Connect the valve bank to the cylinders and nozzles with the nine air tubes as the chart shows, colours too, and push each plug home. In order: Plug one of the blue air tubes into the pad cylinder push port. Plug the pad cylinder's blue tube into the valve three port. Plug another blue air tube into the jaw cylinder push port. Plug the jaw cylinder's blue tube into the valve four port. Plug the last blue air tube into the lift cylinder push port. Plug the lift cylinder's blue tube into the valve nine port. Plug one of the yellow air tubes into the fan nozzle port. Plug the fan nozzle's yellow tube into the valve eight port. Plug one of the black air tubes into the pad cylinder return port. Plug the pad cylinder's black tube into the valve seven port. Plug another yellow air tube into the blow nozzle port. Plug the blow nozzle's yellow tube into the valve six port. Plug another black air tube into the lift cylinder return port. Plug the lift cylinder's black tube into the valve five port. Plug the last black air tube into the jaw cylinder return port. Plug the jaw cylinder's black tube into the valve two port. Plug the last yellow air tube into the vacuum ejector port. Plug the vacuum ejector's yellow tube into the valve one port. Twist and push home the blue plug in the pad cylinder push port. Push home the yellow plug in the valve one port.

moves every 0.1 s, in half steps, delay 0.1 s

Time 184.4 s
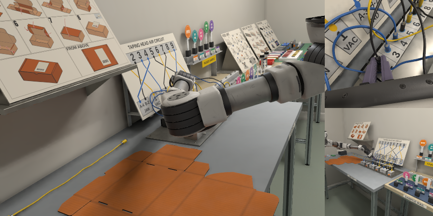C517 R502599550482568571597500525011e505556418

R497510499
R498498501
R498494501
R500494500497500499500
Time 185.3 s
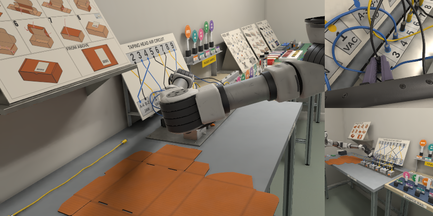C517 R502599550483571569597500525011e505554419

hold
R500500500500500500511
hold
hold
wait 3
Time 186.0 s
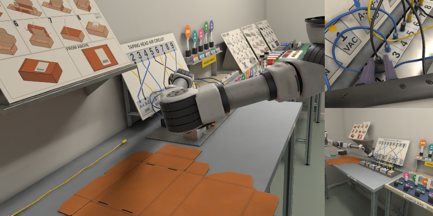C517 R502599550483571569597500525022e505554419

R501500497
R502492492
R503480485501500502500
R505462474500500500500
R511442459497500499500
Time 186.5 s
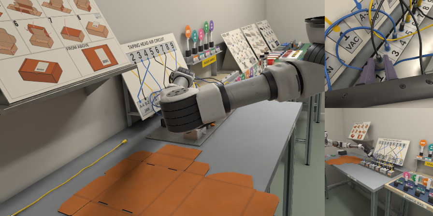C517 R502595547482570569597500525022e505552416

R514420445493500500500
R518406436490500499500
R518400432489502497500
R513402427489504497500
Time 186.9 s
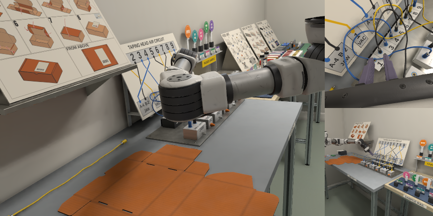C517 R505576535483574565597500525022e505539406

R502418420495510499500
R491438413499516498500
R475464401504522500500
R463484394510528501500
